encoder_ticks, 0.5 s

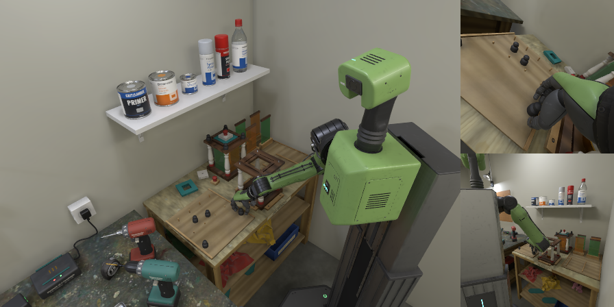R joints -24 35 110 -62 61, 349 -379 34, 0 0 -100, 78 -63 0, 41, tips 15 19 125, 23 75 125, 6 75 125, -10 41 66. Torso joints 772. Base. Camera 453 573 1067, -6 -81 -58, -99 11 -5
1773,2449,3305,1348,2738,41,15,19,125,23,75,125,6,75,125,-10,41,66,772,0,0,2048

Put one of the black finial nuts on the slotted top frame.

1774,2441,3286,1372,2723,32,15,25,125,23,71,125,6,70,125,-10,41,65,772,0,0,2048
